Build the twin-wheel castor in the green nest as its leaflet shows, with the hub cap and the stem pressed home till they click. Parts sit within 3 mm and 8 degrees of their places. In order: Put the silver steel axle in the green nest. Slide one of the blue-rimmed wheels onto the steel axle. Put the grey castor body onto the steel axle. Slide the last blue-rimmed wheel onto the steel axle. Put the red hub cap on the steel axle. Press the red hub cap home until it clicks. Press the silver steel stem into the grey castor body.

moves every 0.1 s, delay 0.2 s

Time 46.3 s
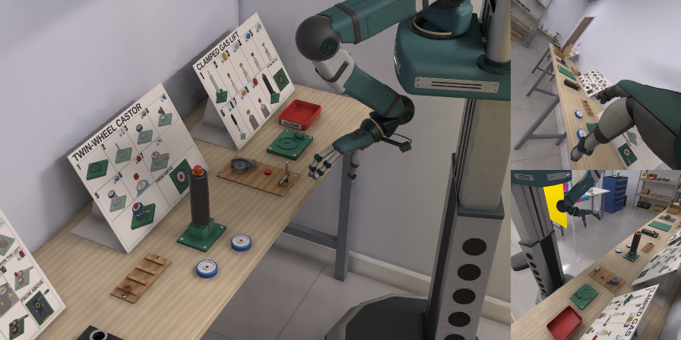C536 R546787640460588476420453462096t515488623i521606624m504606625e532690638

hold
B500500498
B500500491
B500500482
B500500473
R500500501 B500500464
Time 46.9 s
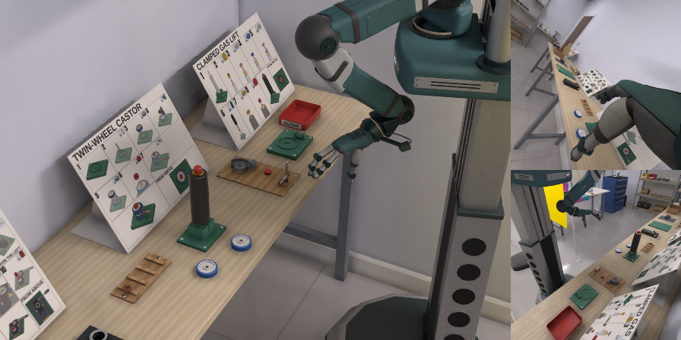C536 R545786641460588476419453463096t515488623i521606624m504606625e532690638

B500500456
B500500449
B500500442
B500500436
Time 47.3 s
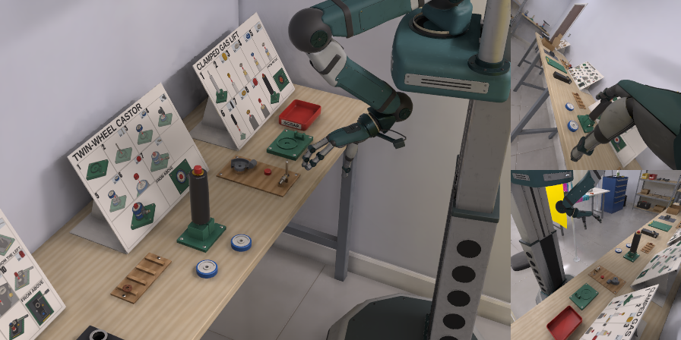C536 R542787650457588481416453473096t515488623i521606624m504606625e529691648

B500500430
R500500501 B500500425
B500500421
B500500419
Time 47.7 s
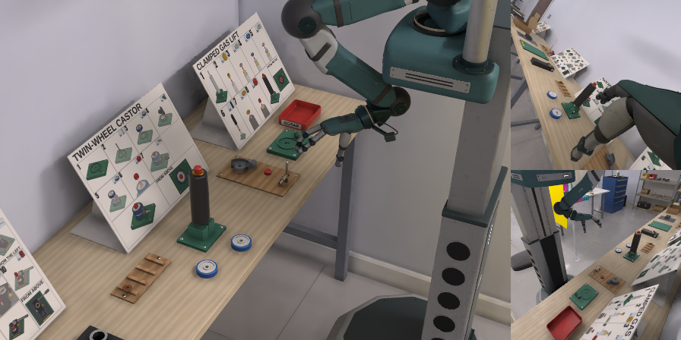C536 R539787666454588490412454489096t515488623i521606624m504606625e525691665

B500500417
B500500416
B500500415
B500500417
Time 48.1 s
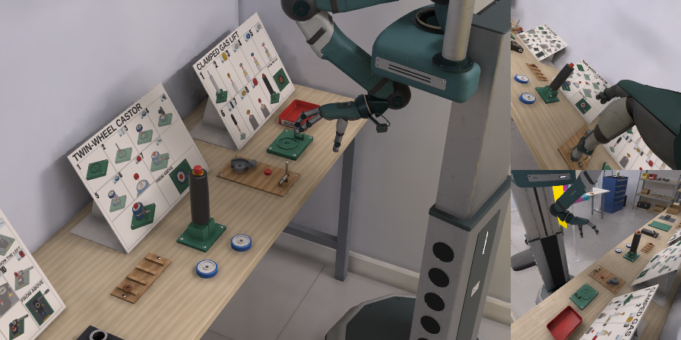C536 R539787686453588501412454511096t515488623i521606624m504606625e526691688

B500500419
B500500422
B500500425
B500500430
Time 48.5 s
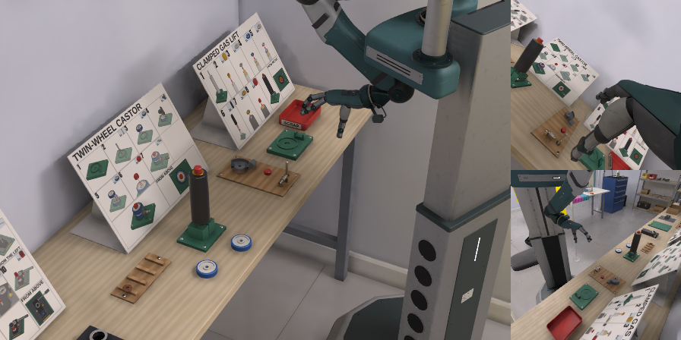C536 R544787706455588512417454532096t515488623i521606624m504606625e532691711

B500500436
B500500443
B500500450
B500500457
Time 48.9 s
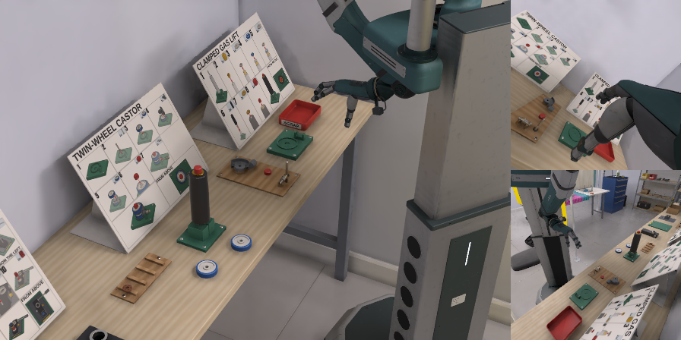C536 R552787721458588521426454548096t515488623i521606624m504606625e542691729

R500500500 B500500465
B500500474
B500500483
B500500491
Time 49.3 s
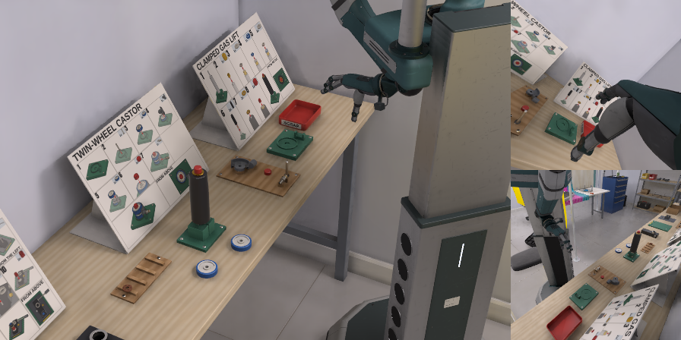C536 R558787729461588526432454556096t515488623i521606624m504606625e550691739

B495500497
R500500500 B484500500
R500499498 B471500501
B458500501
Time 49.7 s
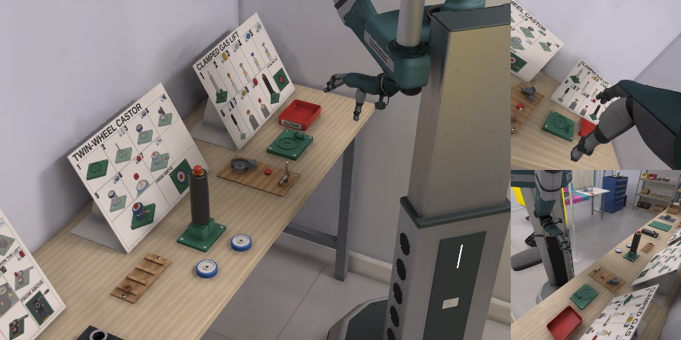C536 R560787729462589527433454558096t515488623i521606624m504606625e552691741

B447500501
B440500500
B438500500
B438500500
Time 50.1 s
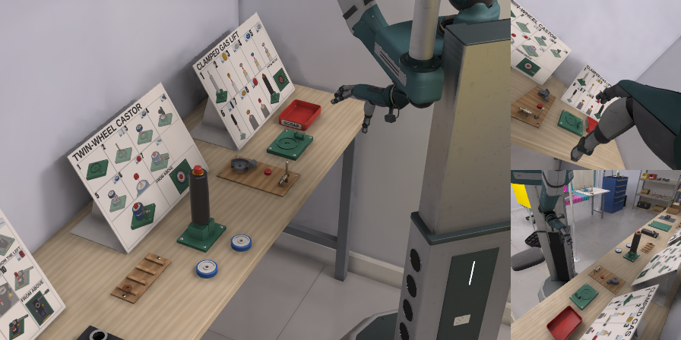C536 R565786711462588526433454558096t515488623i521606624m504606625e556690725

B442500500
B450500500
B461500500
B474500500
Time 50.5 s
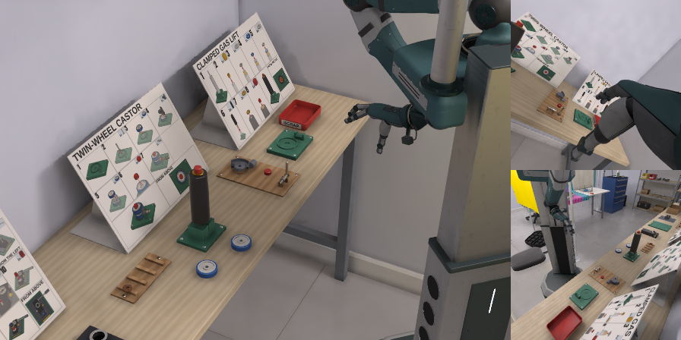C536 R572786686462588527433453558096t515488623i521606624m504606625e563690700

hold
hold
hold
hold
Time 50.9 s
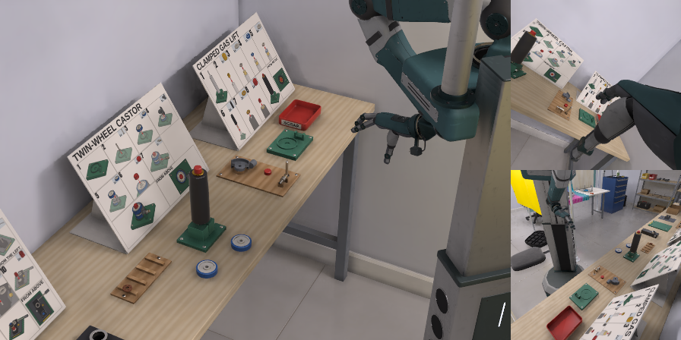C536 R574786677462588527433453558096t515488623i521606624m504606625e566691689

hold
hold
hold
hold
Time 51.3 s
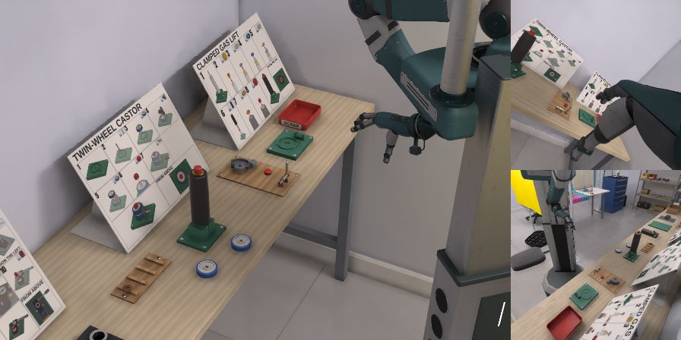C536 R574786677462588527433453558096t515488623i521606624m504606625e566690689

hold
hold
R500501500
R500505500e500505500
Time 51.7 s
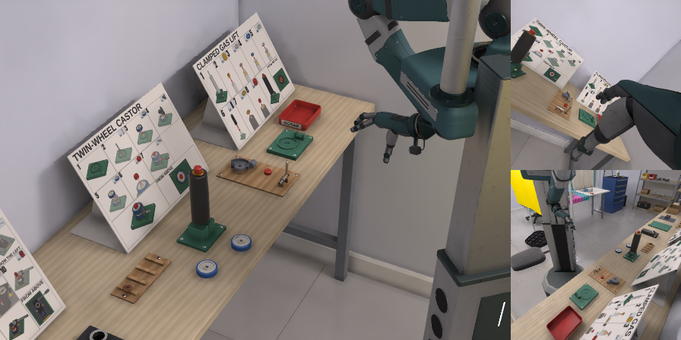C536 R574786677462588527433453558096t515488623i521606624m504606625e566690689

R500510500e500510500
R500515500e500515500
R500520500e500519500
R500523500e501523500
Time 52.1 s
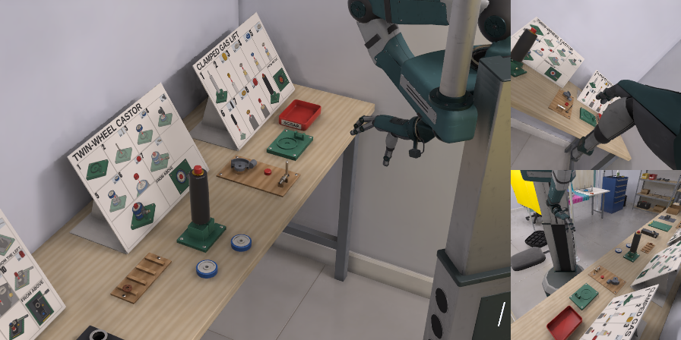C536 R574790677462588527433454558096t515488623i521606624m504606625e566693689

R500524500e500524500
R500524500e500524500
R500522500e500522500
R500521500e500521500
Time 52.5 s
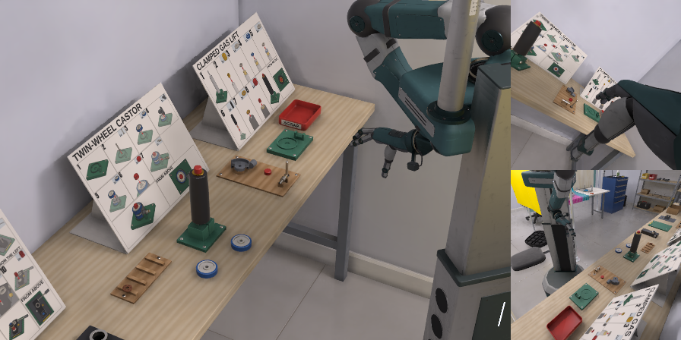C536 R574800677462588527433454558096t515488623i521606624m504606625e566702689

R500521500e500521500
R500520500e500520500
R500518500e500519500
R500519500e500520500
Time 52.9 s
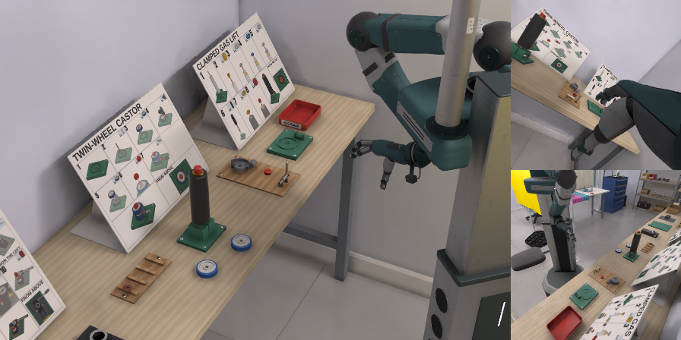C536 R574809677462588527433453558096t515488623i521606624m504606625e566712689

R500523500e500523500
R500523500e500523500
R500523500e500523500
R500523500e500523500
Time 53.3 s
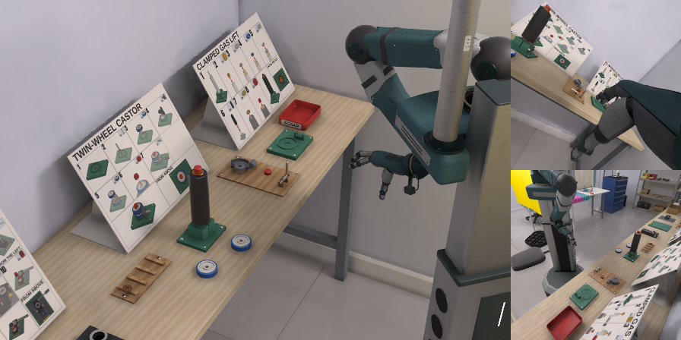C536 R574818678462588527433454558096t515488623i521606624m504606625e566720689

R501522500e500522500
R501520500e500520500
R500518500e500518500
R500518500e500518500
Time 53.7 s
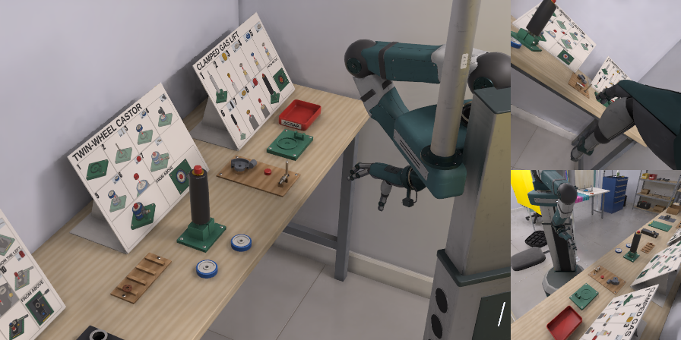C536 R574827678462588527433454558096t515488623i521606624m504606625e566730689

R500517500e500518500
R500514500e499515501
R500509500
hold
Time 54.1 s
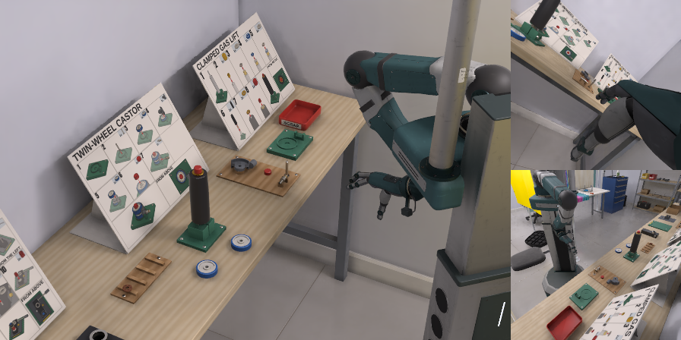C536 R574835678462588527433453558096t515488623i521606624m504606625e566738689

hold
hold
hold
hold
Ri499500500m500490500
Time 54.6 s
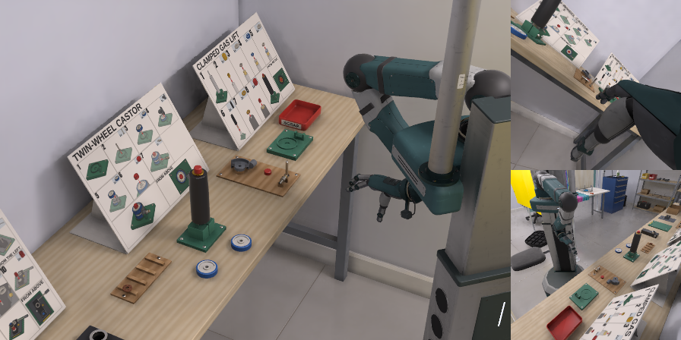C536 R574836678462588527433453558096t515488623i521606624m504606625e566740689

Ri497500500m500466493
Ri495500500m501445471
Ri495500500m502452457
Rm502474462
hold
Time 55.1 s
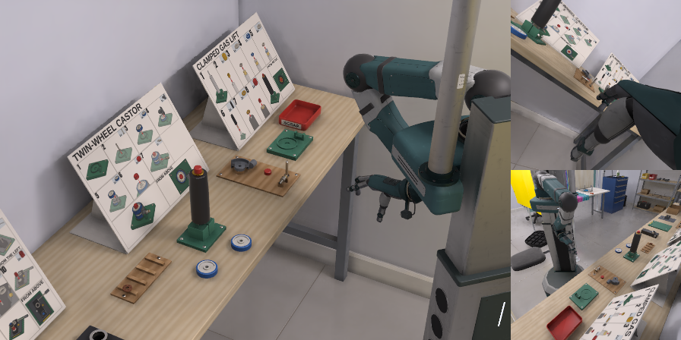C536 R574836678462588527433454558084t515488623i518605624m504569616e566740689

Rm500497492
Rm500500495
hold
hold
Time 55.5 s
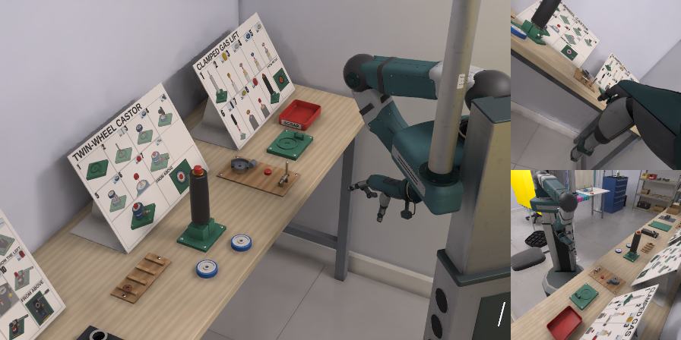C536 R574836678462588527433454558072t515488623i515605624m506543578e566740689

hold
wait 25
R494493504501499498500t500508502i500486502
R486485509502497495500t500512502i500483502
R477476515503495492500t500512501i500485501
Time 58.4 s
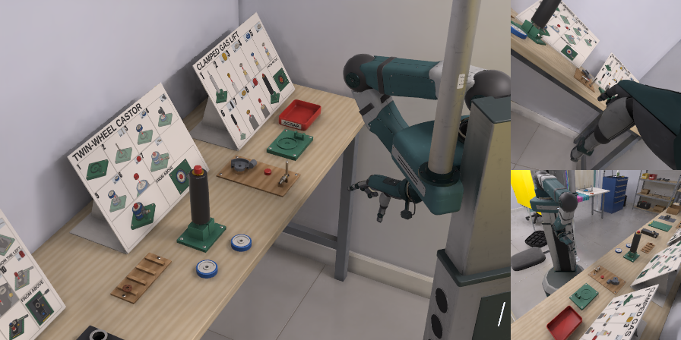C536 R574836678462589527433454558071t515488623i515605624m506544575e566740689

R469469520503494490500t500511500i500489500
R464466523503493489500t500509500i500490500
R462466524504492488500t500510500i500489500
R460470526504491487500t500510500i500489500
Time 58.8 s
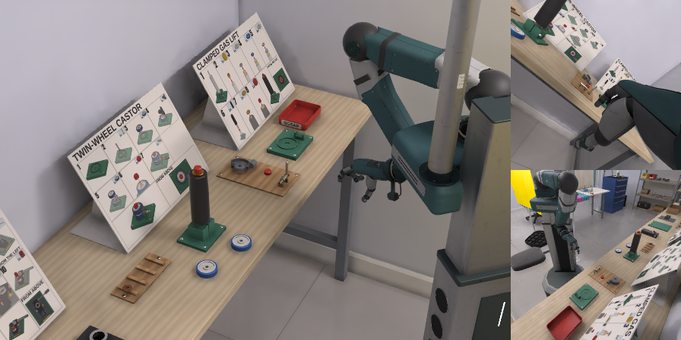C536 R563826685471591528423460550046t515503625i515585626m506544575e564718688

R458474528504491487500t500509500i500488500
R456480528504490486500t500509500i500494500
R454486529504489486500t500509500i500495500
R453493530504489486500t500510500
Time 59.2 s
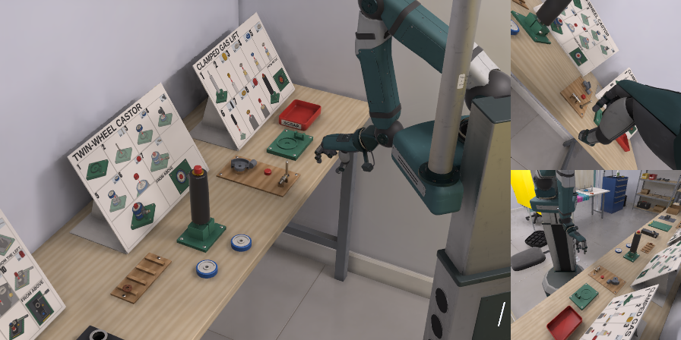C536 R546814696484594531411473537028t515515625i515571626m506544575e571686681

R455498529504489486500t500505499i500491498m500500499
R460503525504490488500t500504499i500499499
R468507520503492491500t500502500i500501500
R481512512501495495500m500500501
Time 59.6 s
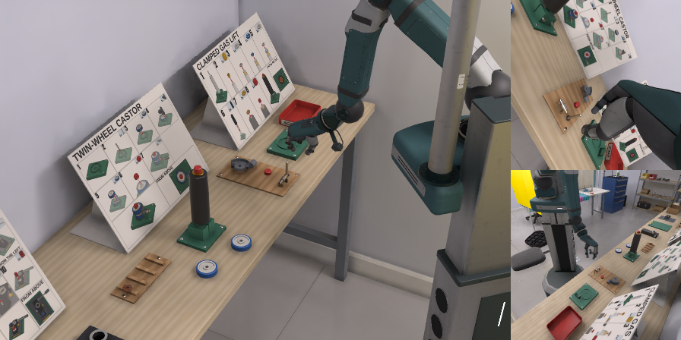C536 R527812709498593536403490521015t515524624i515564625m506544574e574678676

R493515504500498498500
R499513500
R500508499
hold
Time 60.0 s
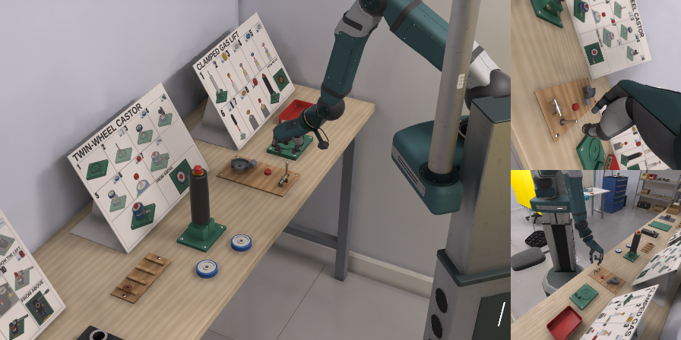C536 R520817713503593537401497515015t515526625i515567625m506544575e571683678

R500501500
hold
R501501500500500500500
hold
hold
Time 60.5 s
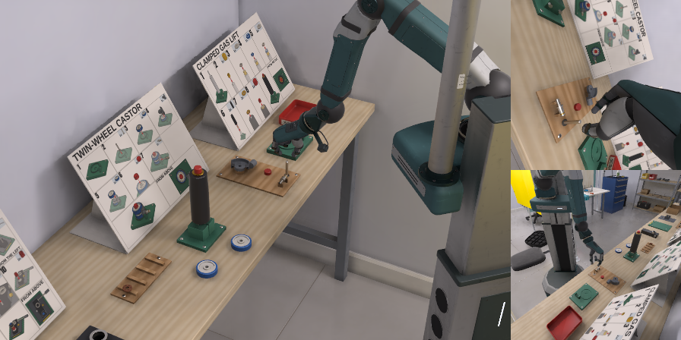C536 R520818713502593537401497515015t515526625i515567625m506544575e570685678

R500505503500501500500
R500512507
R500518506500501500500
R501521503
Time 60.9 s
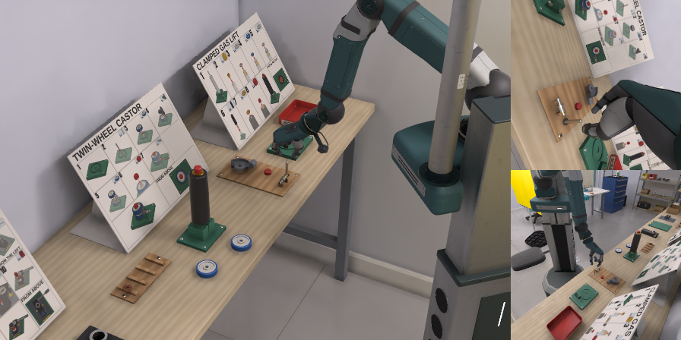C536 R520820714503593537401497515015t515526625i515567625m506544575e570686679

R501519501
R500515500
R500510500
R500505500
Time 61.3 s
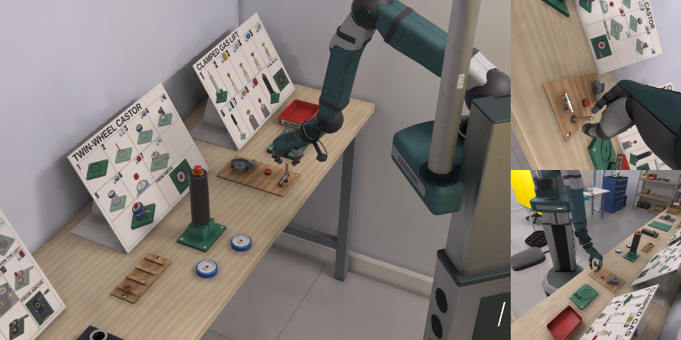C536 R521828716503593537401497516015t515526625i515567625m506544575e568693681

hold
R500501500
hold
hold
